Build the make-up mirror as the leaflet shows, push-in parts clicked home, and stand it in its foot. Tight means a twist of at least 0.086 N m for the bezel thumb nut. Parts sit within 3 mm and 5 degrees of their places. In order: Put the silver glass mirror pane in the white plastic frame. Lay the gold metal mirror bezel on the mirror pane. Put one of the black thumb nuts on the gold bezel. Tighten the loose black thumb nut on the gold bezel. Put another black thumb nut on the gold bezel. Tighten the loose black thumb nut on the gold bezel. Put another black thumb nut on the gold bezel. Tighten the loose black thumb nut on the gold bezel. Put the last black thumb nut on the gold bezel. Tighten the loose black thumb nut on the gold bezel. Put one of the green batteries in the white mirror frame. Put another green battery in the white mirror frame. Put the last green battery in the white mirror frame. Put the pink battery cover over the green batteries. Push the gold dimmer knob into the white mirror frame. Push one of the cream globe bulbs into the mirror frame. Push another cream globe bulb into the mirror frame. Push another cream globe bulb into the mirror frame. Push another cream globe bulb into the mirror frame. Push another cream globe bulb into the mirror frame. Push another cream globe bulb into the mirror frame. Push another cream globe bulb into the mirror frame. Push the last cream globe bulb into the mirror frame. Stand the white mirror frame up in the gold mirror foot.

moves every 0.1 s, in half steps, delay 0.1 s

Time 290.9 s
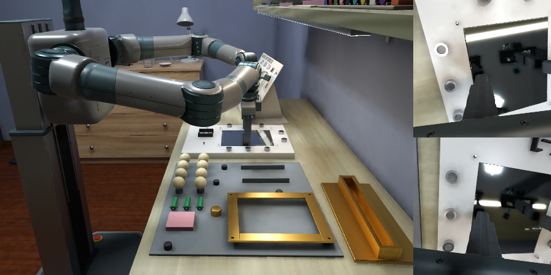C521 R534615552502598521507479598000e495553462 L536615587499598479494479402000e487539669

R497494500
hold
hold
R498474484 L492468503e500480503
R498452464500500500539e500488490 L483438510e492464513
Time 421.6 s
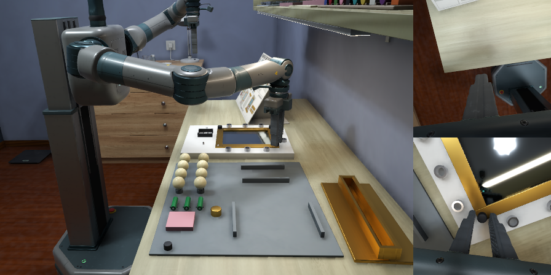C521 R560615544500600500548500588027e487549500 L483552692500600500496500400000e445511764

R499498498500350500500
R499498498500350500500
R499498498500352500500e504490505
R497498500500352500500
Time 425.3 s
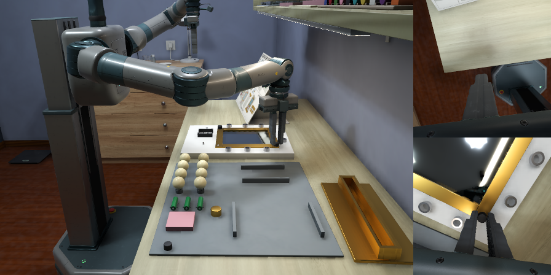C521 R560616544500600500596500527018e487550500 L483552692500600500496500400000e445511764

R499498498500490500500
R497498500500490500500
hold
hold
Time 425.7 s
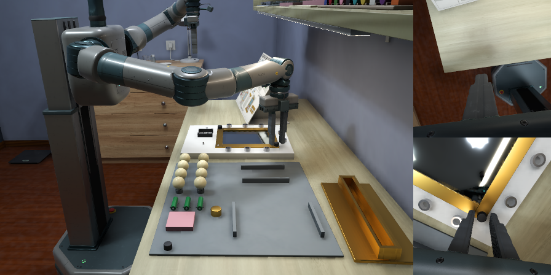C521 R560615544500600500595500531029e487550500 L483552692500600500496500400000e445511764

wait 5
R499500498
hold
hold
hold
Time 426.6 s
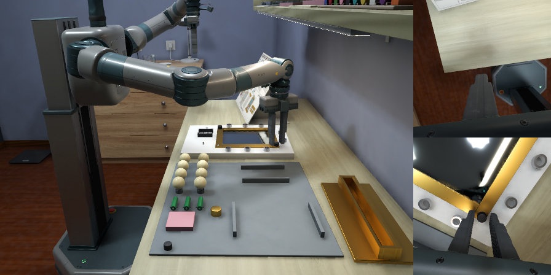C521 R560616544500600500595500532029e487550500 L483552692500600500496500400000e446511764

R492472489
R481450475500496500503
R462446443502476499500
R443462415502454499500
R429480393500440500500e431488402
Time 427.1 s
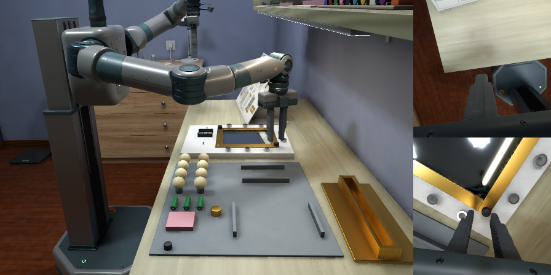C521 R558610541500600500594500535032e485548496 L483552692500600500496500400000e446511764

R423492382500436500500e425488401
R419496380500436500500
R419498380501436502500
R419498380500438503500
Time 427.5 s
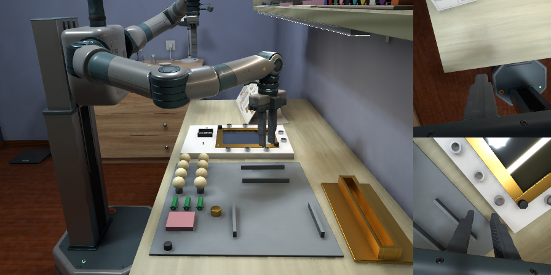C521 R546608523501600500576499565032e472546479 L483552692500600500496500400000e445511764

R419498380500438503500
R421498382498438501500
R419500380500438500500
R421500382500438500500
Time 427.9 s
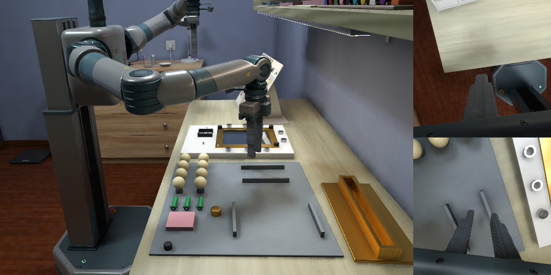C521 R534608503500600500549500587032e457546465 L483552692500600500496500400000e446511764

R419500380500438500500e405486444
R421498382500438500500e404482450
R419498380498438501500
R421498382498438501500
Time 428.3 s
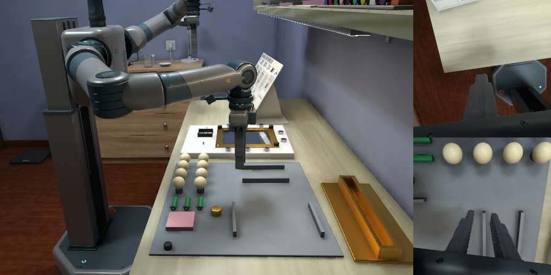C521 R521608483501600500515500599032e440544455 L483552692500600500496500400000e446511764

R421498382500438500500
R421498382500438500500
R419498380500438500500
R419498380498436501500
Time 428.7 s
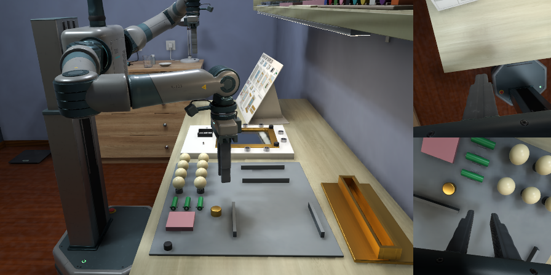C521 R508608464501600501480499598032e424542448 L483552692500600500496500400000e446511764

R421498382497436500500
R421498382499438498500
R421498382499438498500
R421498382500438500500
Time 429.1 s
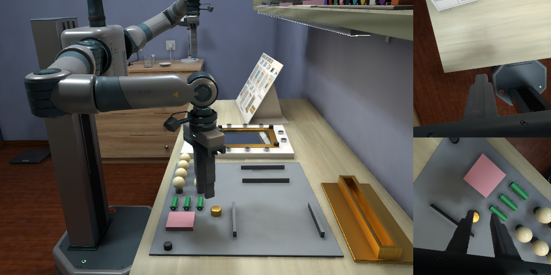C521 R496608444500600500447500585032e410540445 L483552692500600500496500400000e446511764

R421498382498436501500
R423506385498436501500
R429516393497438500500
R445534421499454498500
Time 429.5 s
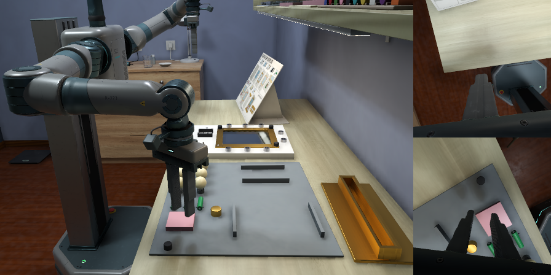C521 R483609424500600501421499561032e400538444 L483552692500600500496500400000e446511764

R464546449
R483538478
R494522492
R497506500
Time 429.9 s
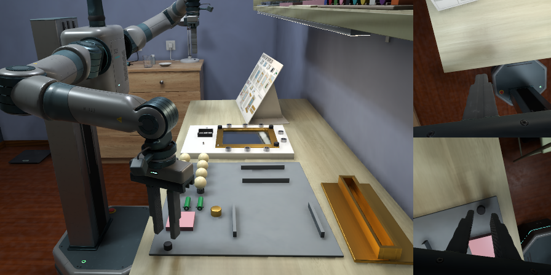C521 R476615414500600501410500544032e397538444 L483552692500600500496500400000e446511764

hold
hold
hold
hold
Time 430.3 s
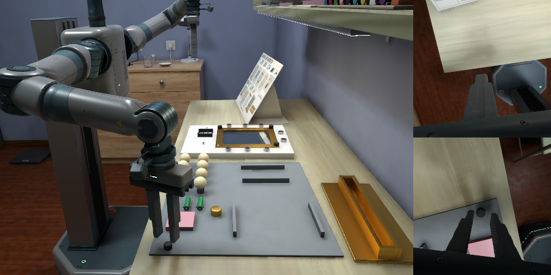C521 R476616413500600501410500544032e397538444 L483552692500600500496500400000e446511764

hold
R501496504
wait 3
R499510498498500501497
R501522494
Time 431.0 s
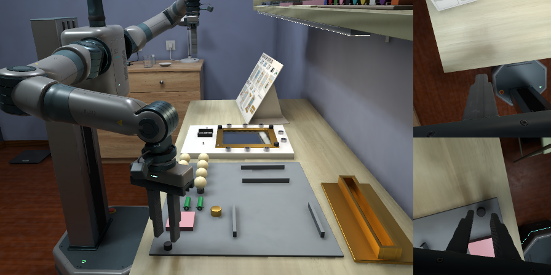C521 R476616414500600500410500544032e397538444 L483552692500600500496500400000e446511764

R501532494
R500532497
R500522500
hold
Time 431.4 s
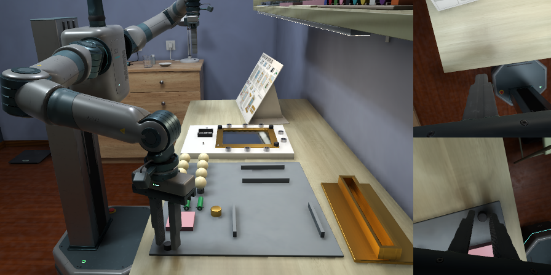C521 R476621413500600500410500544029e398539444 L483552692500600500496500400000e446511764

hold
hold
R498498501500500500480
hold
hold
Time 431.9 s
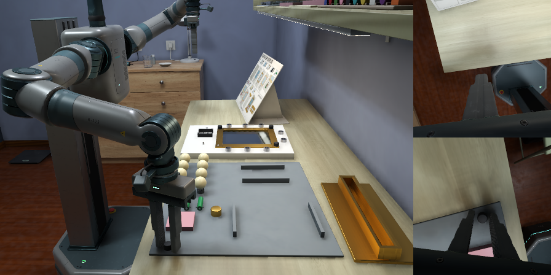C521 R476622413500600500410500544018e399539444 L483552692500600500496500400000e446511764

hold
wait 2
R498466501
R499432506500498500500
R503400523499490498500
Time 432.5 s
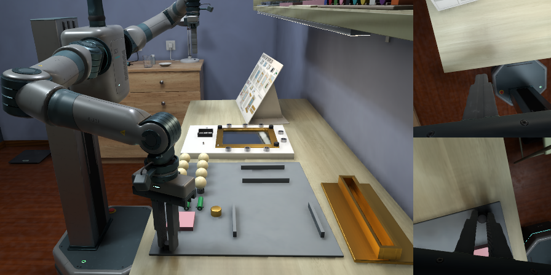C521 R476620413500600500410500544018e399539444 L483552692500600500496500400000e446511764

R508394547499476498500
R516420584500454500500
R525454612501436502500
R529482634501422502500
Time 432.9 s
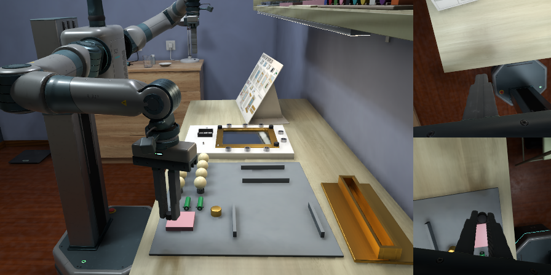C521 R478606421500600499404501529018e396537444 L482552692500600500496500400000e446511764

R532494644501418502500
R531498647502416499500
R531498647502416499500
R533498646502416499500
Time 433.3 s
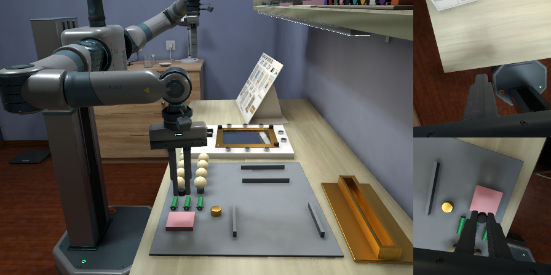C521 R484605444500600499401500484018e398537444 L483552692500600500496500400000e446511764

R533498646501416502500e558508504 Le503500498
R533498646501416502500
R533498646501416502500
R531498647501418502500
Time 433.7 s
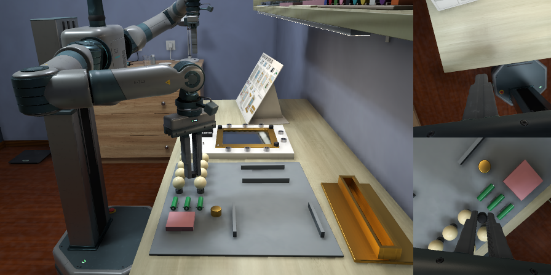C521 R489604467500600499420500440018e405538445 L483552692500600500496500400000e446511764

R531498647502418499500
R533498646502418499500
R532498644502416499500e602514528
R532498644501416502500e613512537
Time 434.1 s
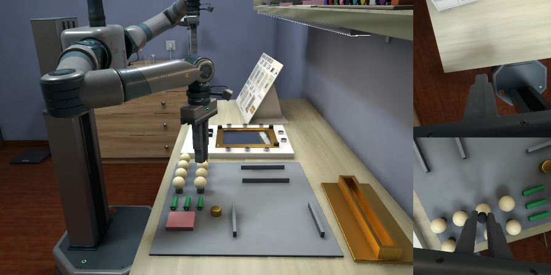C521 R495605491501600499456500410018e419541447 L483552692500600500496500400000e446511764

R532498644501416502500e614510541
R532498644501418502500
R532498644500418500500
R532498644502418499500
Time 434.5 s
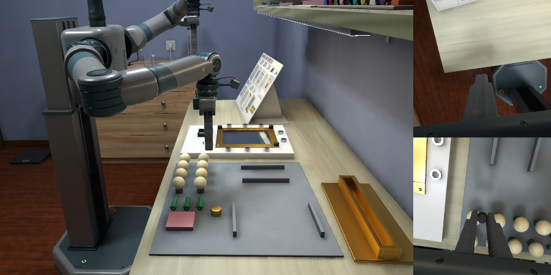C521 R500605515500600499503499400018e438543454 L483552692500600500496500400000e446511764

R530500643502418499500
R530508638502418499500
R528522627500422500500
R520542593500444500500e572522561
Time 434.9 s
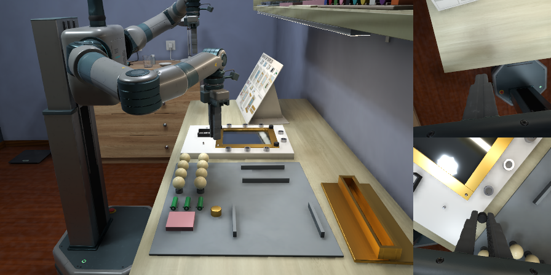C521 R505605538500600500548500412018e457545465 L483552692500600500496500400000e446511764

R511556557
R503546523
hold
hold
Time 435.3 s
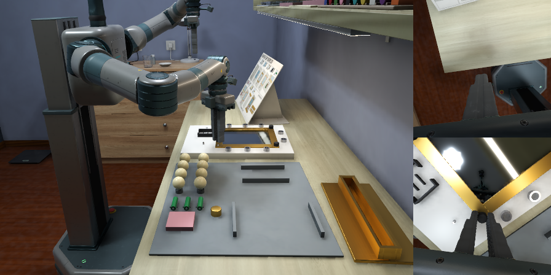C521 R508613548500600499563500423018e467549474 L483552692500600500496500400000e446511764

hold
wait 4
R498500497
hold
hold
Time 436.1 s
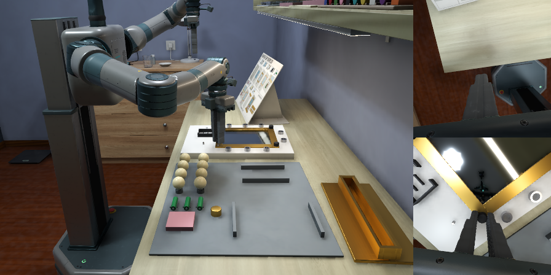C521 R508614548500600500563500423018e466550473 L483552692500600500496500400000e446511764

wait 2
R497500500
R494502499
R493506500
R494508499
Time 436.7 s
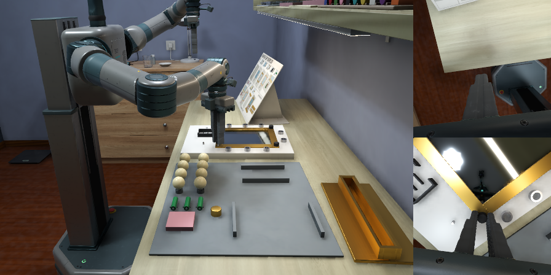C521 R507614547500600500563500423018e466550473 L483552692500600500496500400000e446511764

R494508499
R497508500
R497506500
hold
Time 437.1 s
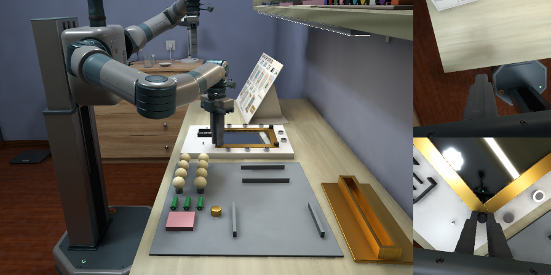C521 R507616547500600500563500422018e466551473 L483552692500600500496500400000e446511764

R497498500
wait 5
R497500500500500500504
R497500500500508500500
R497502500500548500500
R497502500500592500500
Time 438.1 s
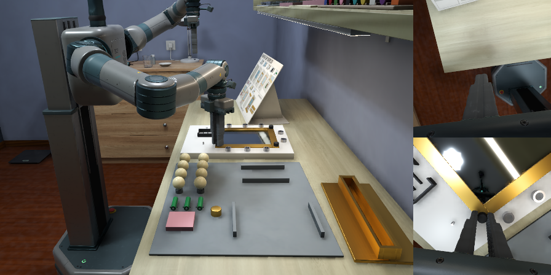C521 R507616547500600500563500422018e466551473 L483552692500600500496500400000e446511764

R499502498500628500500
R499502498500644500500
R499502498500650500500
R499502498500652500500e501512504
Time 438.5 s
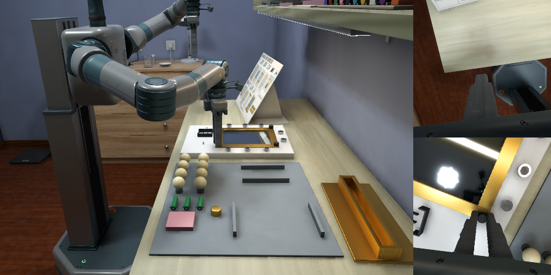C521 R507616548500600500508500400018e465553473 L483552692500600500496500400000e446511764

R499502498500652500500
R498500497500652500500
R498500497500652500500
R498500497500652500500
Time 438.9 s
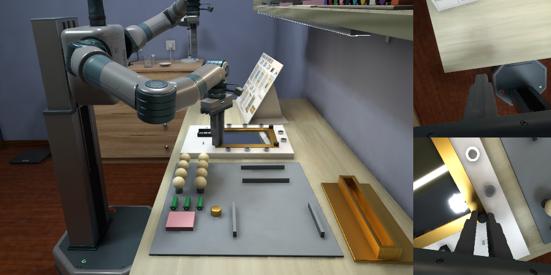C521 R507616548500600500430500428018e465555474 L483552692500600500496500400000e446511764

R498500497500652500500e501512504
R498500497500652500500
R496500495500652500500
R496500495500652500500
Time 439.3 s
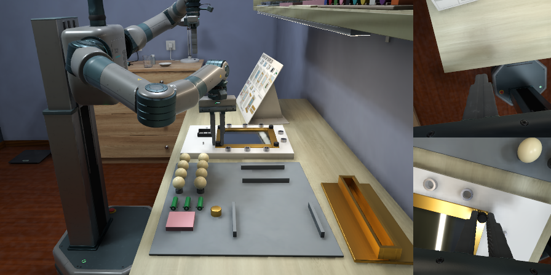C521 R507616548500600500400500505018e465557474 L483552692500600500496500400000e446511764

R496500495500652500500e500512503
R495500496498652501500
R496500498498652501500
R496500498500652500500
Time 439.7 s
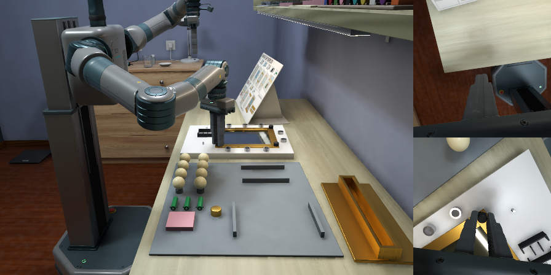C521 R507616548501600500438500579018e465559474 L483552692500600500496500400000e446511764

R496500498500652500500
R496500498500652500500e498512501
R496500498501652502500
R496500498501652502500
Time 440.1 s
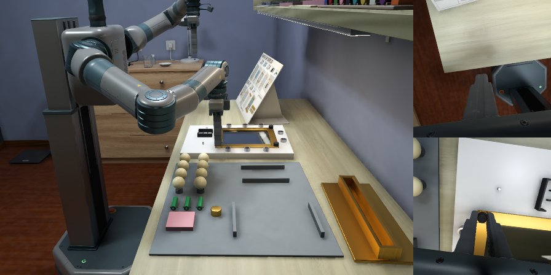C521 R507616547501600500519500598018e465561475 L483552692500600500496500400000e446511764

R496500498501652502500
R496500501500652500500
R496500501500652500500
R497500500500644500500
